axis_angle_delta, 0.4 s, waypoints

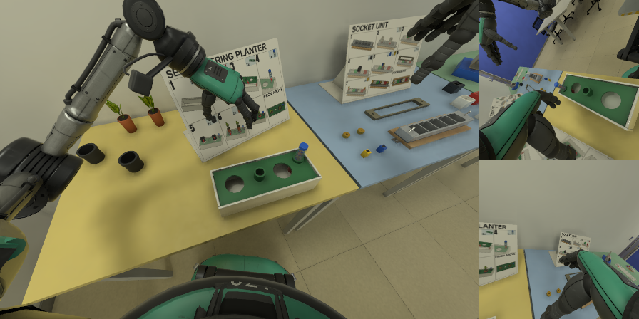R 476 -269 354, 29 18 -94, 93 -27 24, 96, tips 15 -12 123, 21 106 124, 4 106 125, -13 107 122, -28 104 102. L 447 64 211, 22 -1 -98, 11 99 1, 88, tips 15 5 124, 23 -99 125, 6 -98 125, -10 -40 65, -22 -39 60. Base. Head 5 46. Camera 141 7 469, 59 6 -81, 9 -100 -1

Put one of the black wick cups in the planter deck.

right position: 0.0 0.0 0.0; rotation: -0.91 0.10 -0.40 0.1; thumb: 0.0 0.0 0.0
left position: -0.1 15.5 0.4; rotation: 0.05 -0.16 0.99 11.3; gripper: 8.8; thumb: 0.0 0.0 0.0; index: 0.0 0.0 0.0; middle: 0.0 -0.1 0.0; ring: 0.0 0.0 0.0; little: 0.0 0.0 0.0
base: 0.0 0.0 0.0
